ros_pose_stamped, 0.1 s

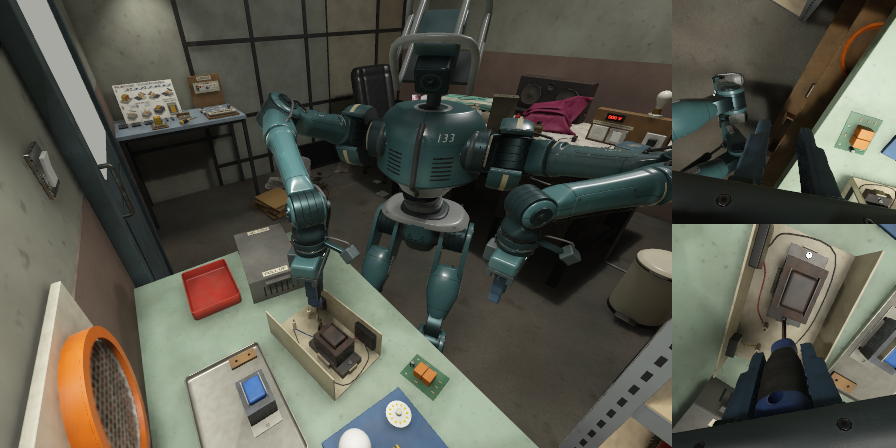R 538 -91 170, 0 1 -100, 97 26 1, 32. L 369 253 172, -1 0 -100, 97 -26 -1, 26. Base. Camera 925 177 662, -73 -40 -56, -46 89 -3
right_pose: {position: {x: 0.5377, y: -0.0910, z: 0.1703}, orientation: {x: -0.609, y: -0.793, z: -0.006, w: 0.003}}
right_gripper: {position: 0.0320}
left_pose: {position: {x: 0.3691, y: 0.2525, z: 0.1716}, orientation: {x: -0.793, y: -0.609, z: 0.003, w: 0.003}}
left_gripper: {position: 0.0257}
base: {forward: 0.0000, left: 0.0000, turn_left: 0.000}

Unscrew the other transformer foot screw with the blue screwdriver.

right_pose: {position: {x: 0.5378, y: -0.0912, z: 0.1703}, orientation: {x: -0.608, y: -0.794, z: -0.006, w: 0.003}}
right_gripper: {position: 0.0000}
